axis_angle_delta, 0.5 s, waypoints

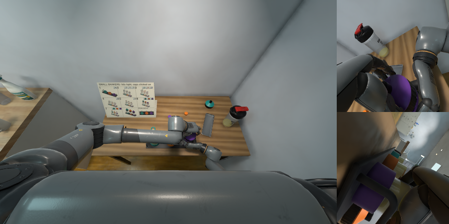R 405 -123 872, 92 37 -14, -37 93 1, 31, tips 17 11 122, 25 66 127, 6 52 124, -14 58 120. L 375 -139 966, 1 0 -100, -31 95 -1, 76, tips 15 0 125, 28 -92 125, 6 -92 125, -13 -40 63. Base. Head 0 58. Camera 119 1 1651, 53 0 -85, 0 -100 0

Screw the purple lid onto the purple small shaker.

right position: 0.0 0.0 0.0; rotation: -0.77 -0.23 0.60 0.5; gripper: 1.7; thumb: 0.3 3.8 -0.8; index: -0.3 -3.4 -1.2; middle: 0.0 -0.9 -0.4; ring: 0.0 -0.1 0.0
left position: 0.0 -0.1 0.1; rotation: 0.77 0.33 -0.54 0.1; gripper: 8.8; thumb: 0.2 0.6 -0.2; index: 0.0 -0.4 0.0; middle: 0.0 -0.1 0.0; ring: 0.0 0.0 0.4
base: 0.0 0.0 0.0
